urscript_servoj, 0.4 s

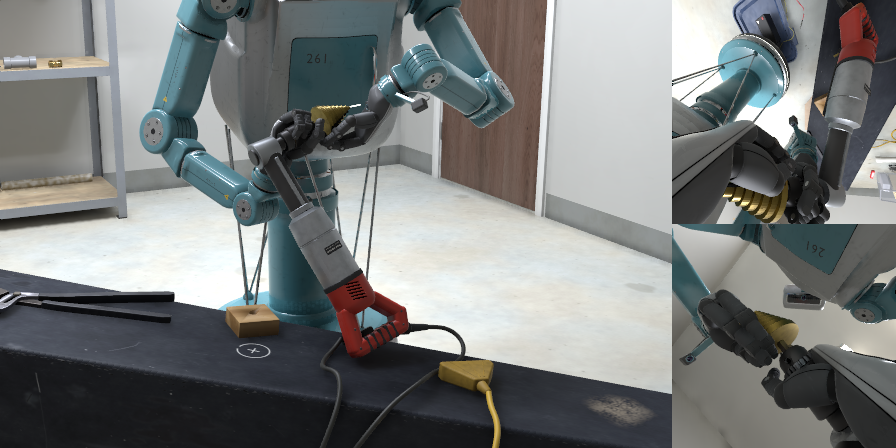R joints 1 20 -22 94 10 81 -21, 429 -176 814, 88 17 45, -48 14 87, 0, tips 43 58 105, 20 40 82, 5 38 79. L joints 57 11 -56 103 -96 80 -3, 390 -129 782, -8 -98 -17, 59 -18 79, 0, tips 25 -52 117, 21 -56 123, 8 -50 121. Torso joints 142. Camera 1961 -900 1101, -86 43 -27, 45 89 0
servoj([0.0192, 0.3444, -0.3820, 1.6374, 0.1711, 1.4060, -0.3736]) # right
rq_move(255) # right
set_thumb([0.043, 0.058, 0.105]) # right
set_index([0.020, 0.040, 0.082]) # right
set_middle([0.005, 0.038, 0.079]) # right
servoj([0.9889, 0.1955, -0.9786, 1.7949, -1.6751, 1.4028, -0.0438]) # left
rq_move(255) # left
set_thumb([0.025, -0.052, 0.117]) # left
set_index([0.021, -0.056, 0.123]) # left
set_middle([0.008, -0.050, 0.121]) # left
set_torso([0.142])

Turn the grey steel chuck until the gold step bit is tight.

servoj([0.0167, 0.3534, -0.3766, 1.6470, 0.1643, 1.3905, -0.3838]) # right
set_thumb([0.035, 0.078, 0.093]) # right
set_index([0.021, 0.045, 0.051]) # right
set_middle([0.008, 0.042, 0.050]) # right
servoj([0.9909, 0.1959, -0.9800, 1.7950, -1.6737, 1.4024, -0.0435]) # left
set_thumb([0.025, -0.078, 0.092]) # left
set_index([0.019, -0.030, 0.109]) # left
set_middle([0.003, -0.041, 0.116]) # left
